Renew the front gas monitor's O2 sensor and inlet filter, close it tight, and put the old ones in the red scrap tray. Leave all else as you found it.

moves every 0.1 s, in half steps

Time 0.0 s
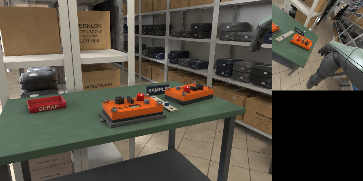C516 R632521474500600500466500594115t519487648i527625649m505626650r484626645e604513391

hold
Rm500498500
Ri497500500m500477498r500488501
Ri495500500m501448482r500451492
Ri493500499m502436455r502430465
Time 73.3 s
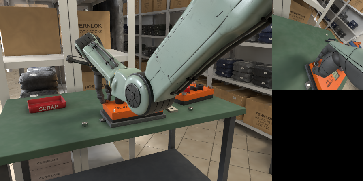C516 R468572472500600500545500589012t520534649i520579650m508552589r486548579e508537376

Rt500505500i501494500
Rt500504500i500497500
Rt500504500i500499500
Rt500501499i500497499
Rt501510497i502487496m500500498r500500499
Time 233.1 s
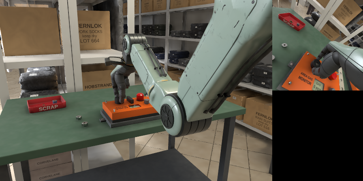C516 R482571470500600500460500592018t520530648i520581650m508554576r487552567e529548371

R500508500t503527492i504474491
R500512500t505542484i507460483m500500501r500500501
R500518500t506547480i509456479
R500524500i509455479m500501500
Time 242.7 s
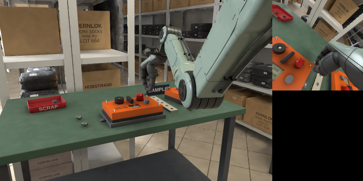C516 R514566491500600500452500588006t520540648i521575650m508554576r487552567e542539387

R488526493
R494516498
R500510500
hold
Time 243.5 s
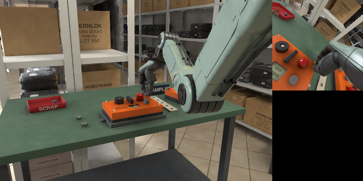C516 R512571490500600500452500588006t520539648i521575650m508554576r487552567e542541385

Rt500503499i500497499
R502502501t499500500i500501500
R520500504500502500500t499500500i500501500
R533498509i500499500
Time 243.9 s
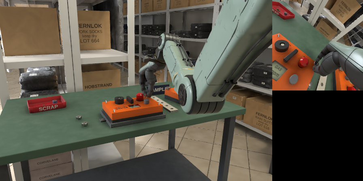C516 R514572491500600500453500588008t520538648i521577650m508554576r487552567e542541385

R521498519t500501500
R494498521t500499500m500500501r500499501
R460498499m500499506r500498506
R439500474t500498500i500501500m500499505
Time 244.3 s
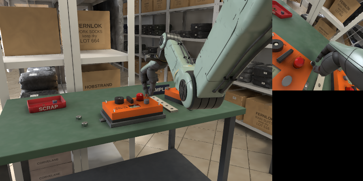C516 R513571493500600500453501588009t516536649i521575650m508553578r487550569e542539387

R459500462m500497505r500499507
R496498471t506505499m500498504
R539502500t502502500m500499504r500499504
R560502528t500501500r500499503
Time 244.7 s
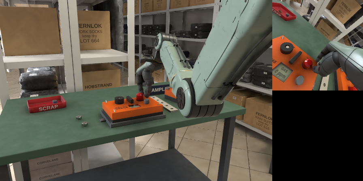C516 R511571488500600500453500588007t521537648i521577650m509551584r487549576e541542384

R540500535t499500500m499500503
R501500526
R460498499m500500503r500500501
R439498474t500499500m500501502r500500501
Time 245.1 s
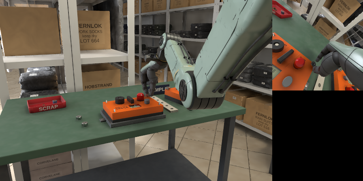C516 R513572493500600499453501588009t517535648i521576650m508551587r487548579e542539387

R459500462t503501500
R498500471t504505500m500501501
R539502500t501502500m500501501
R560500528
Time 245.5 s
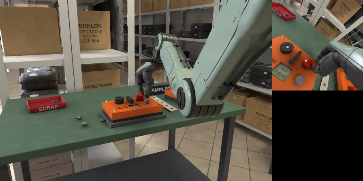C516 R511572488500600500453500588008t520537649i521577650m508552589r487548579e541542384

R540500535
R501500526
R460500499t500499500
R437498473
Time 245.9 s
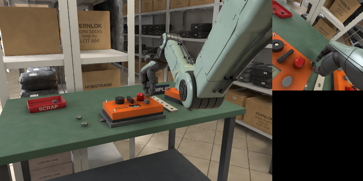C516 R513572493500600499453500588010t517535649i521576650m508552589r487548579e542539387

R459500462
R498500471t504505499
R539502500t501502500
R560500528t500501500
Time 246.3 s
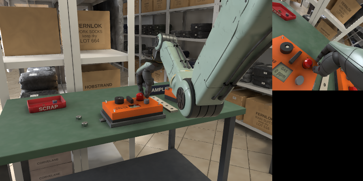C516 R511572488500600500453500588009t520537648i521577650m508552589r487548579e541542384

R540500535
R501500526
R460498499
R437498473
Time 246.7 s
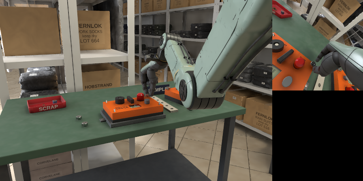C516 R513572493500600499453500588010t517535649i521576650m508552589r487548579e542539387

R459500462
R498500471t504505499
R539502500t501501500
R560500528
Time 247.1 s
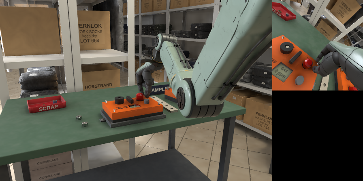C516 R511572488500600500453500588008t520537648i521577650m508552589r487548579e541542384

R540500535
R501500526
R460500499
R437498473
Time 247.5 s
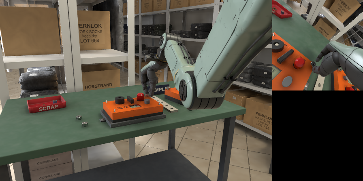C516 R513572493500600499453500588010t517535649i521576650m508552589r487548579e542539387

R459500462
R498500471t504505499
R540502501t501502499
R560500528
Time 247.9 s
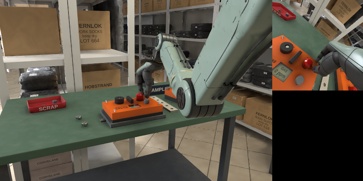C516 R511572489500600500453500588008t520537648i521577650m508552589r487548579e541542384

R538500534t499499500
R501500526
R460500499
R437498473
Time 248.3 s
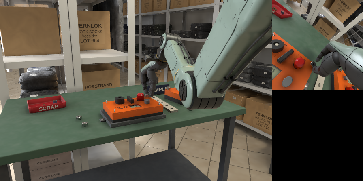C516 R513572493500600499453500588010t517535649i521576650m508552589r487548579e542539387

R459500462t503502500
R498500471t504505500
R541502499t501502500
R560500528
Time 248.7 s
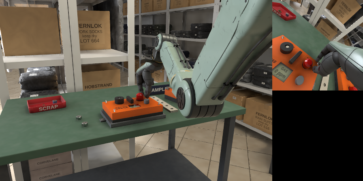C516 R511572488500600500453500588009t520537649i521577650m508552589r487548579e541542384

R537500536
R501500526
R460498499
R440498472
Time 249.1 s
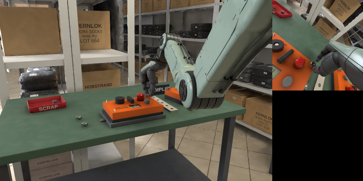C516 R513572493500600499453501588010t517535649i521576650m508552589r487548579e542539387

R461500463
R498500473t504505499
R539502500t501501500
R561500526
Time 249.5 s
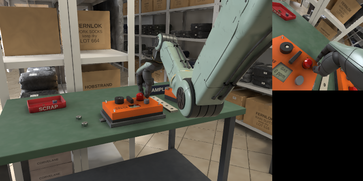C516 R511572488500600500453500588008t520537648i521577650m508552589r487548579e541542384

R538500534
R498500527
R460500499
R440498472
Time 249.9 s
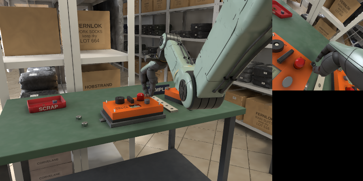C516 R513572493500600499453500588010t517535649i521576650m508552589r487548579e542539387

R461500463
R498500473t504505499
R539502500t501501499
R561500526
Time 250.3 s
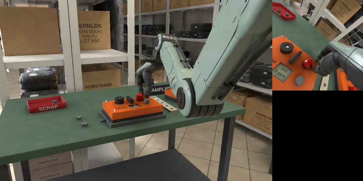C516 R511572489500600500453500588008t520537648i521577650m508552589r487548579e541542384

R538500534t499499500
R500500528
R460500499
R438498471
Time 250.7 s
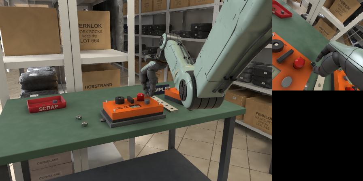C516 R513572493500600499453500588011t517535649i521576650m508552589r487548579e542539387

R459500462t503502500
R498500473t504505500
R540502501t501502500
R561500526
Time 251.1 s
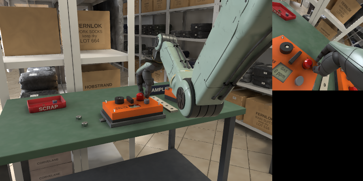C516 R511572489500600500453500588008t520537649i521577650m508552589r487548579e541542384

R538500534
R505500530
R492498516
hold
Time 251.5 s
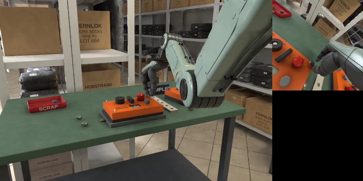C516 R516572495500600500453500588008t520537649i521576650m508552589r487548579e543538388

hold
hold
R468502483
R440502466
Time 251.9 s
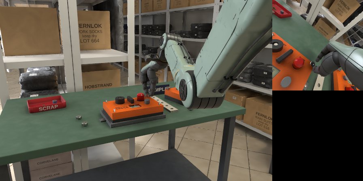C516 R513572493500600500453500588009t517536649i521576650m508552589r487548579e542539387

R457500462
R496498473t504504499
R539500500t501501500
R562500529
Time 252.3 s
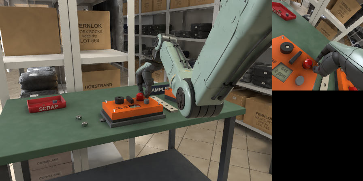C516 R511572488500600500453500588008t520537648i521577650m508552589r487548579e541542383

R539500537
R500500528
R458500498
R438498471
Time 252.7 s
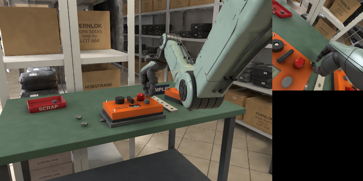C516 R513572493500600499453500588010t516535649i521576650m508552589r487548579e542539387

R461500463
R498500473t504505499
R539502500
R561500526t500501500
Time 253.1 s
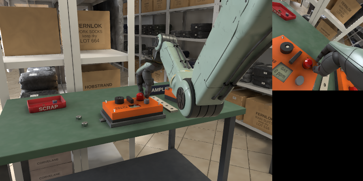C516 R511572489500600500453500588008t520537649i521577650m508552589r487548579e541542384

R540500535t499499500
R500500528
R460498499
R438498471
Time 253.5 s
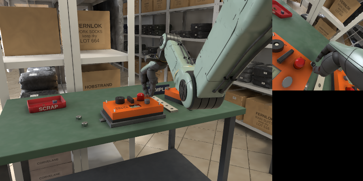C516 R513572493500600499453500588010t517535649i521576650m508552589r487548579e542539387

R459500462t503502500
R498500473t505505499
R540502501t501502500
R561500526
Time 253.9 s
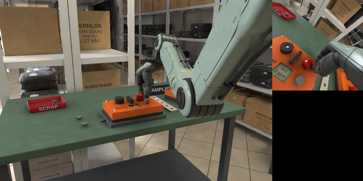C516 R511572489500600500453500588008t520537648i521577650m508552589r487548579e541542384

R538500534
R500500528
R460500499
R438498471
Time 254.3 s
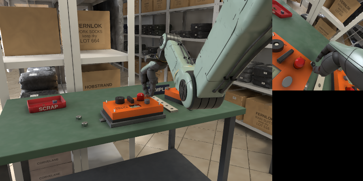C516 R513572493500600500453500588010t516535649i521576650m508552589r487548579e542539387

R459500462
R498500473t505505499
R539502500t501501499
R561500526
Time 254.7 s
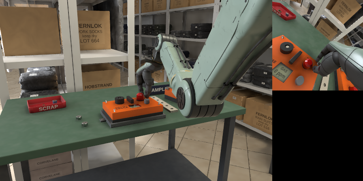C516 R511572489500600500453500588008t520537648i521577650m508552589r487548579e541542384

R538500534t499499500
R499500525
R460500499
R439498476
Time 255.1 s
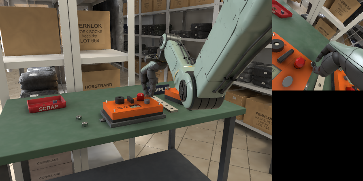C516 R513572493500600500453500588011t516534648i521576650m508552589r487548579e542539387

R454500475t504502500
R480500492t505506500
Rt501502500
R502500501
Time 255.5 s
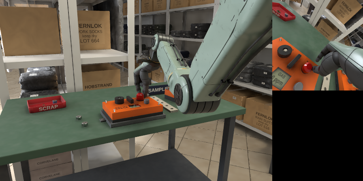C516 R507572490500600500453500588008t520537649i521576650m508552589r487548579e539541385

R501494498t499497500i499502500
R499476497t500494500i499505500
R503458499t500495500
R522466498500502500500
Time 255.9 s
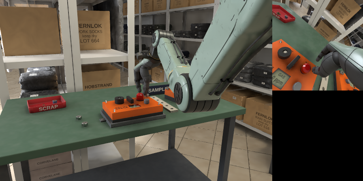C516 R507567490500600500453500588015t520532649i520580650m508552589r487548579e539540386

R545486496500504500500
R565504493499506502500
R578514492500508500500
R583518490500510500500
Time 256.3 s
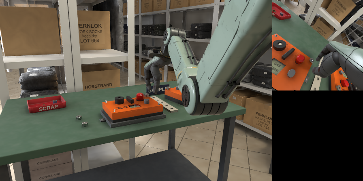C516 R521567489500600500457500590016t520532649i520581650m508552589r487548579e545542384

R583518492500510500500
R583520492498508499500
R585520491498508499500
R585520491500510500500
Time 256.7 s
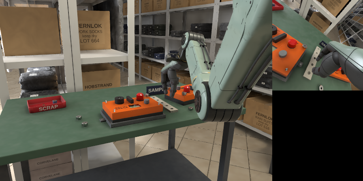C516 R540571487499600500464500593016t520532649i520581650m508552589r487548579e552545381

R583520490500510500500
R579518490501508498500
R576518493501508498500
R565516493500508500500
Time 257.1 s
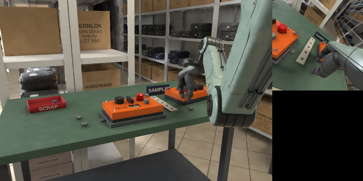C516 R558575485500600500470499595016t520532649i520581650m508552589r487548579e559547377

R552514494498506499500
R529508496
hold
hold
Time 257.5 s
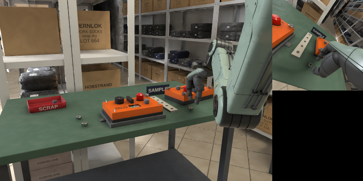C516 R565577484500600500473500596016t520532649i520581650m508552589r487548579e562547377

hold
hold
hold
hold
R490520498
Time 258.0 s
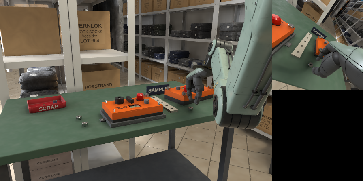C516 R565577484500600500473500596016t520532649i520581650m508552589r487548579e561547377

R480540496
R484540496
R494528500
R500516500
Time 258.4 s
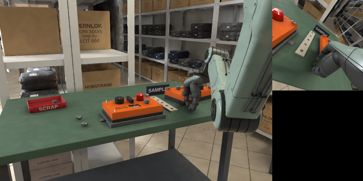C516 R562585484500600499473501596016t520532649i520581650m508552589r487548579e560549374

R500508500
R500504500
hold
hold
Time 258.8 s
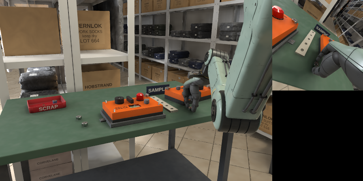C516 R562586484500600500473500596016t520532649i520581650m508552589r487548579e560549374

Rt500502500i500499500
Rt500506500i500496500
hold
Rt500505500i501496500
Rt500504500i501496500
